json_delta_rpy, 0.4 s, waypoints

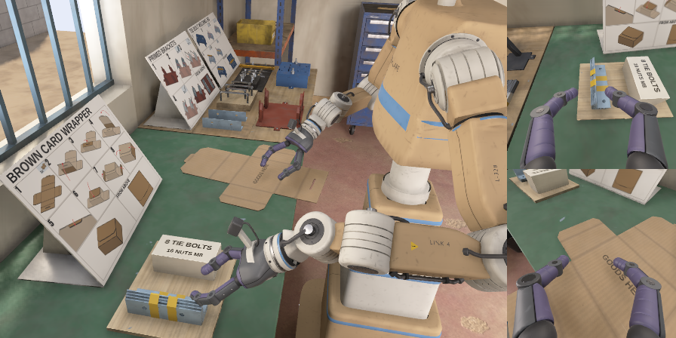R 375 -11 54, 58 58 -57, 71 -71 0, 69, tips 0 -43 146, 0 42 146. L 426 513 127, 82 0 -58, 0 -100 0, 41, tips 0 29 146, 0 -29 147. Base. Camera 259 987 664, 15 -84 -52, -98 -19 2

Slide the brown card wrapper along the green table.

{"right": {"position": {"x": 36.7, "y": -43.6, "z": -16.6}, "rotation": {"roll": 0.0, "pitch": 0.2, "yaw": -12.2}, "thumb": {"thumb_x": 0.0, "thumb_y": -0.6, "thumb_z": -0.1}, "index": {"index_x": 0.0, "index_y": 0.4, "index_z": 0.0}}, "left": {"position": {"x": -0.1, "y": -0.2, "z": 0.1}, "thumb": {"thumb_x": 0.0, "thumb_y": 0.1, "thumb_z": 0.0}, "index": {"index_x": 0.0, "index_y": -0.1, "index_z": -0.5}}}
